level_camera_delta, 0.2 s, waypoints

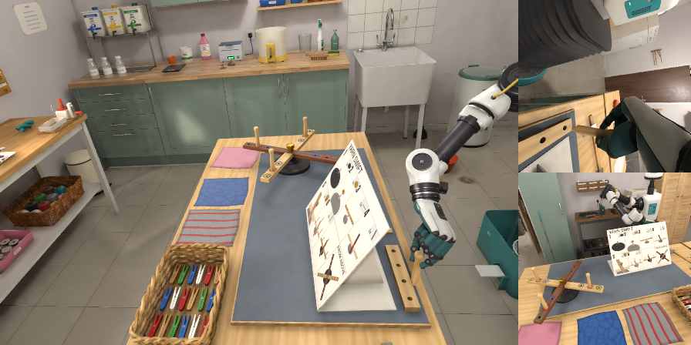R 312 618 576, -51 81 -28, 48 0 -88, 3, tips 15 33 124, 16 57 125, 7 45 63, -10 42 57, -22 41 52. Base. Camera 770, -5 51 86, 100 10 0

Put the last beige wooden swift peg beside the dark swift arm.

R507483515499502500497t502512496i502489496m500500500r500500500l500500500 B500500500
